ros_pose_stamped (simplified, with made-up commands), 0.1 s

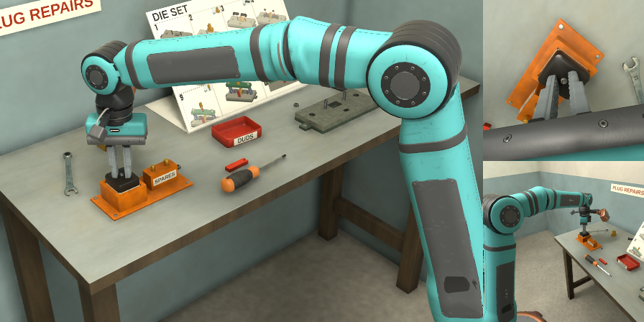R 678 398 76, 0 1 -100, 53 85 1, 15. Base. Camera -375 789 801, 71 -46 -54, -54 -84 0
pose: {position: {x: 0.6784, y: 0.3983, z: 0.0755}, orientation: {x: -0.275, y: -0.961, z: -0.004, w: 0.003}}
gripper: {position: 0.0151}
base: {forward: 0.0000, left: 0.0000, turn_left: 0.000}

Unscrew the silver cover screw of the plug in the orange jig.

pose: {position: {x: 0.6788, y: 0.3983, z: 0.0749}, orientation: {x: -0.562, y: -0.827, z: 0.000, w: 0.003}}
base: {forward: 0.0000, left: 0.0001, turn_left: 0.000}
